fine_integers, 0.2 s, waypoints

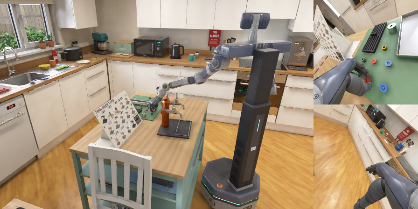R 330 -405 255, 0 0 -100, 100 0 0, 96, tips 15 -12 123, 21 106 124, 4 106 125, -13 107 122, -28 104 102. L 434 604 26, 0 0 -100, 12 -99 0, 12, tips 16 -31 124, 24 -57 125, 6 -59 126, -10 -40 61, -21 -39 55. Base. Camera -1195 1183 877, 85 -32 -42, -35 -94 0
33036,-40476,25540,-22194,-22204,14,9600,1496,-1203,12307,2111,10564,12424,395,10632,12533,-1254,10668,12163,-2815,10435,10223,43366,60434,2555,-31351,-1916,-20,1236,1592,-3079,12403,2369,-5710,12475,589,-5920,12606,-972,-4007,6126,-2063,-3937,5522,0,0,0

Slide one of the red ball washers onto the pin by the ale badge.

33062,-40512,25516,-22194,-22215,-3,9600,1492,-1200,12307,2112,10562,12425,393,10631,12533,-1256,10666,12164,-2816,10434,10224,42976,60382,6129,-31344,-2065,-25,0,1521,-3736,12221,2331,-5507,12337,570,-5352,12387,-968,-4108,5773,-2109,-4093,5203,-13,25,-3
